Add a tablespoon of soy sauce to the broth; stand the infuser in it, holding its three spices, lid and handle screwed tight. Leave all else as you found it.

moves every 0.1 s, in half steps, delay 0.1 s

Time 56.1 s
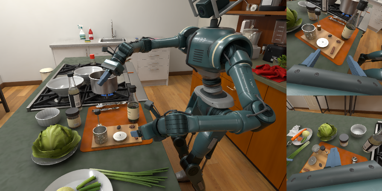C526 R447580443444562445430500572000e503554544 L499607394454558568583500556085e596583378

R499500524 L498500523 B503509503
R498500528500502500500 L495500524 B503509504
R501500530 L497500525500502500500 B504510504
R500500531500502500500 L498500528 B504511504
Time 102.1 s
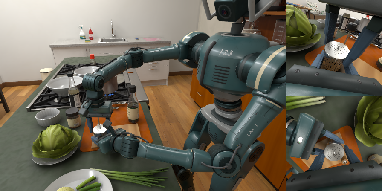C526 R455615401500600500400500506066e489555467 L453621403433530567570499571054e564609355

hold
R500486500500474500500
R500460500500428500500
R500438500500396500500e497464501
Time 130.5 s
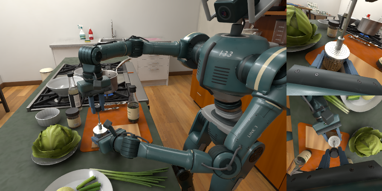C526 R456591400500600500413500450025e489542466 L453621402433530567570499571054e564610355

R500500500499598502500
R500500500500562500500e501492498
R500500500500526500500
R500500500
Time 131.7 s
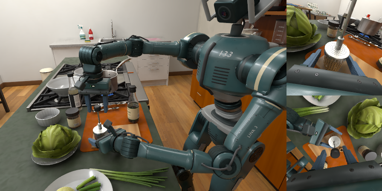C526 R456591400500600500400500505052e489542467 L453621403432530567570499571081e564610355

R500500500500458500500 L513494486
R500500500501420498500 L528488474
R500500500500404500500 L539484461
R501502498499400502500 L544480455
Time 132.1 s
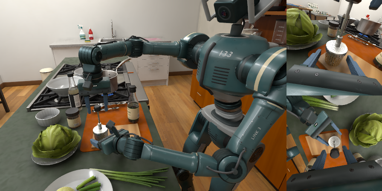C526 R455590400500600500406500465052e489542467 L457620398432530567570499571081e567611352

R500502500500400504500e498498508 L546472456
R500500500499400506500 L544464459
R500498500498400508500 L538456463
R498502499499400511500 L534452467
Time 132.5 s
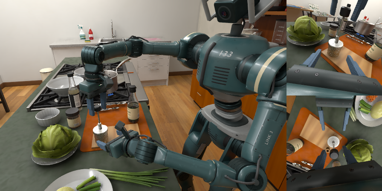C526 R456591400496600498456496410052e489542469 L467613389432530567570499571081e576611343

R498502499501400516500e496498522 L531446468
R498500499500400518500 L530444470500500500500
R498498499503400521500 L530446470
R498502499505402527500e496496531 L527450473e515490478
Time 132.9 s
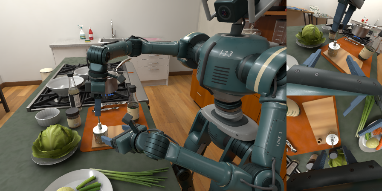C526 R455591400488599493522495402052e488543474 L473602382432530567570499571081e581608335

R498502499506404529500 L520458477
R498500499508404533500 L516470486
R496500498511404537500 L508484493
R496500498516406541500e499492533
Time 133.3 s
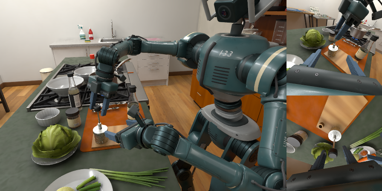C526 R455591400472595483586516451052e487543481 L478593377432530567570499571081e583606331

R498500499518408545500
R499498497521412548500
R497498496526414553500
R496498498529416554500e503486526
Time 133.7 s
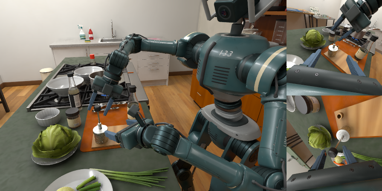C526 R454591399458587473588546510052e487542488 L478592377432530567570499571081e583606330

R498498499534420554500
R498500499537424556500
R499500497542426556500e505476509
R498500499546430556500
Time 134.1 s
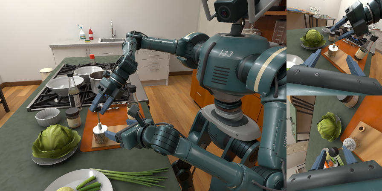C526 R453591399442573463531562573052e488539493 L478593377432530567570499571081e583606330

R498498499549432555500
R498498499552434552500
R498500499558436550500
R498500499555442547500e510456485
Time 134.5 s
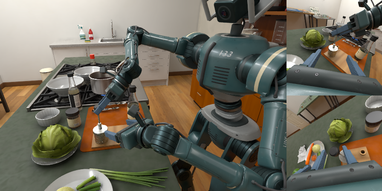C526 R453590399436564458474533591052e489532493 L478593377432530567570499571081e583606330

R500500500535464528500
hold
hold
hold
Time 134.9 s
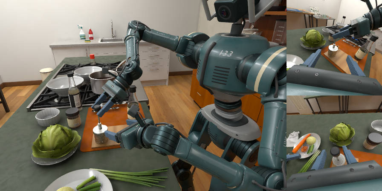C526 R453590398434562457445500584052e491526490 L478593377432530567570499571081e583606330

R500500500500500500464
hold
hold
hold
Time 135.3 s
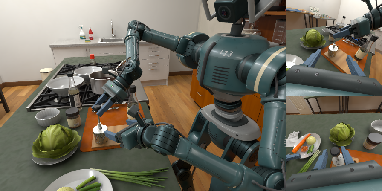C526 R453590398434562457445500584043e491526490 L478593377432530567570499571081e583606330

hold
hold
R500494500
R498470504
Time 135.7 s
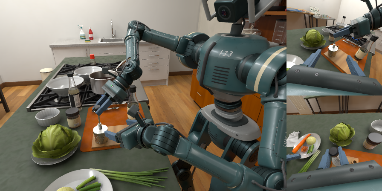C526 R453590398434562457446500584025e491526491 L478593377432530567570499571081e583606330

R497442510500502500500
R494428530500506500500
R490428553500508500500
R486438573500510500500
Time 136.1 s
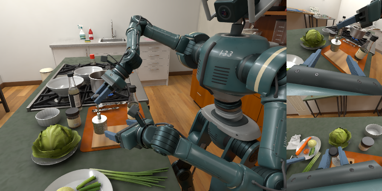C526 R452578403433562459448500585025e493520495 L478593377432530567570499571081e583606330

R484450588499512502500
R482458591499514502500
R481460593500514500500
R481458593500514500500e537496574
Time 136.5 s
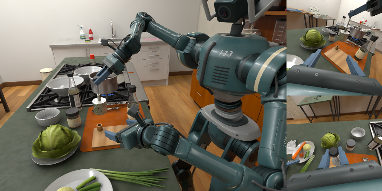C526 R450568420430561464455500589025e499517512 L478593377432530567570499571081e583606330

R481458593500514500500
R483460594500516500500
R482464596502516501500
R482468596502514501500
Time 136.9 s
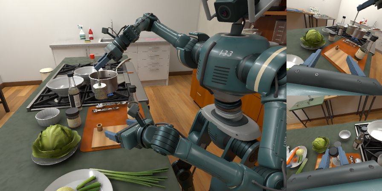C526 R446558444426562473466500594025e508518528 L478593377432530567570499571081e583606330

R481472598500514500500
R480474599500516500500e534548554
R480478599499516502500e534552550
R480486599500516500500e535548546
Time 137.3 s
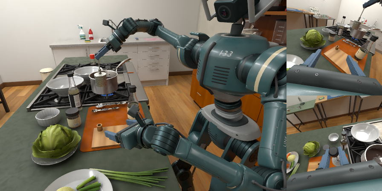C526 R442552466424562482477500597025e517526541 L478593377433530567570499571081e583606330

R482488600500514500500e536544540
R481490602500514500500
R481494602502516501500
R481498602501516503500
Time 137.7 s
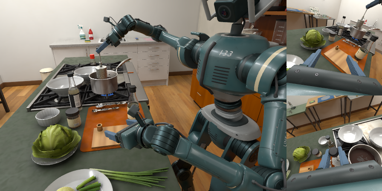C526 R439550489422562490487500599025e525537550 L478592377432530567570499571081e583606330

R481500602499516502500
R481500602500516500500
R483500599500516500500
R486500584500512500500
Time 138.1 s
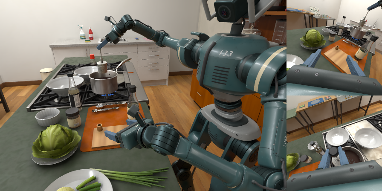C526 R436550509421562498498500600025e531546554 L478593377432530567570499571081e583606330

R489500564500510500500
R494498535
R498498513
hold
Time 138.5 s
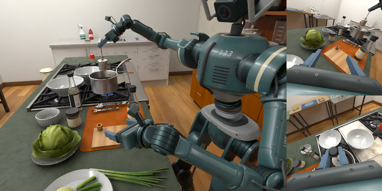C526 R434551523421562504505500600025e534550556 L478593377432530567570499571081e583606330

hold
hold
R496530498
R494560499e512524503
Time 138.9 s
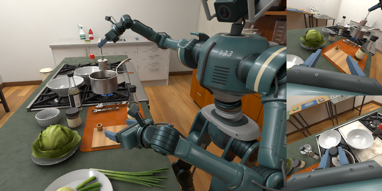C526 R434551523421561504505500600025e534550556 L478593377432530567570499571081e583606330

R496574500e513530502
R496572500e515522505
R498562499e515510505
R500556500
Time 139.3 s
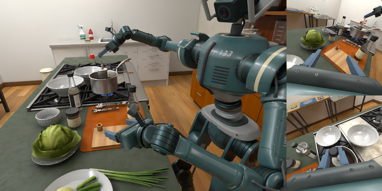C526 R432567524421562504506500600025e537555557 L478592377432530567570499571081e583606330

R501546498
R501546498
R500542500
R500536500
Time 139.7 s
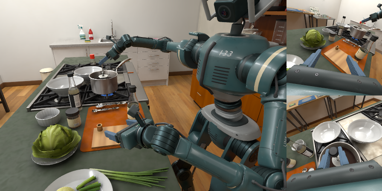C526 R432578523421562505506500600025e539557557 L478593377432530567570499571081e583606330

R502528501
R503520499
R501512498
hold
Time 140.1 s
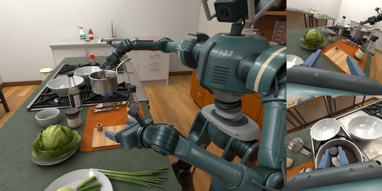C526 R432584523421562505506500600025e540557558 L478593377432530567570499571081e583606330

R500498500
hold
hold
hold
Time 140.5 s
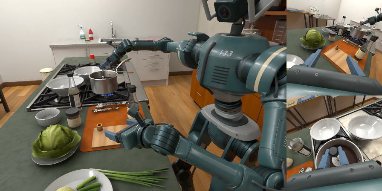C526 R432584523421562505506500600025e540557558 L478593377432530567570499571081e583606330

R500502500
R500504500
hold
hold
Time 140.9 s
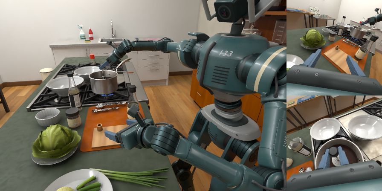C526 R432584523421562505506500600025e540557558 L478593377432530567570499571081e583606330

hold
R500502500
R500504500
hold
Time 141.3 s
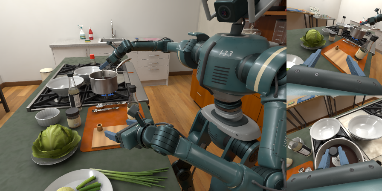C526 R432585523421562505506500600025e540557558 L478593377432530567570499571081e583606330

hold
R500504500500500500535
hold
hold
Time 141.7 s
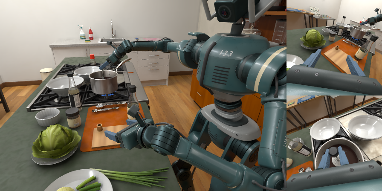C526 R432585523421561505506500600025e541557558 L478593377432530567570499571081e583606330

hold
hold
hold
hold
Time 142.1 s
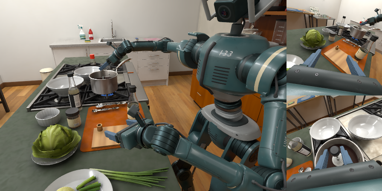C526 R432585523421562505506500600042e541557558 L478593377432530567570499571081e583606330

hold
hold
hold
R513490500
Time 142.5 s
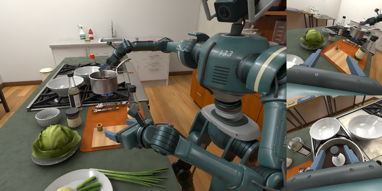C526 R432585523421561505506500600060e541557558 L478593377432530567570499571081e583606330

R534472499
R549456499
R556444499
R558434499
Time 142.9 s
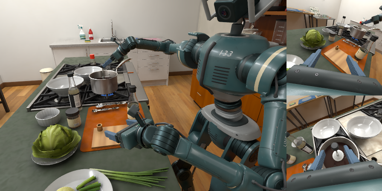C526 R440578523421561504506500600060e545561559 L478593377432530567570499571081e583606330

R556426499
R547430499
R536442500
R524462501
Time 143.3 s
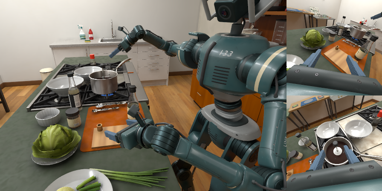C526 R452563522421561504505500600060e549563559 L478593377432530567570499571081e583606330

R512484499
hold
hold
hold
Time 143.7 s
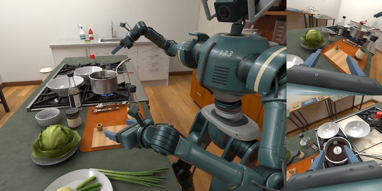C526 R454559522421562504505500600060e549563559 L478593377432530567570499571081e583606330

hold
hold
hold
hold
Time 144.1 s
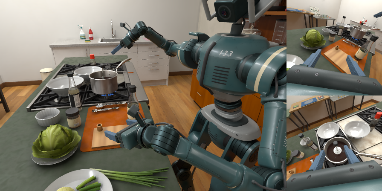C526 R454559522421562504505500600060e549563559 L478593377432530567570499571081e583606330

hold
hold
hold
hold
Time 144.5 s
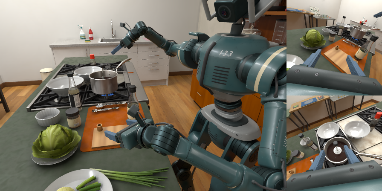C526 R454559522421562504505500600060e549563559 L478593377432530567570499571081e583606330

hold
hold
hold
hold
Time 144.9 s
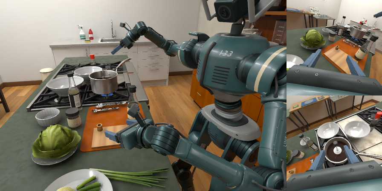C526 R454559522421562504505500600060e549563559 L478593377432530567570499571081e583606330

hold
hold
hold
hold
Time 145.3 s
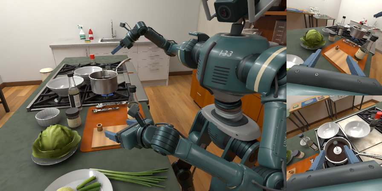C526 R454559522421562504505500600060e549563559 L478593377432530567570499571081e583606330

done
